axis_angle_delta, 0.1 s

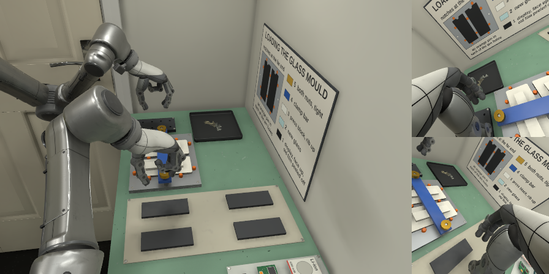R 541 26 129, 0 0 -100, 91 42 0, 45, tips 14 20 134, 25 81 135, 6 81 135, -11 43 71. L 542 347 129, 0 0 -100, -97 -25 0, 45, tips 14 -20 134, 26 -81 136, 6 -82 135, -11 -43 71. Base. Camera 556 -504 611, 14 80 -58, 99 -16 2

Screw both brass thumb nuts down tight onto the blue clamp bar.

done
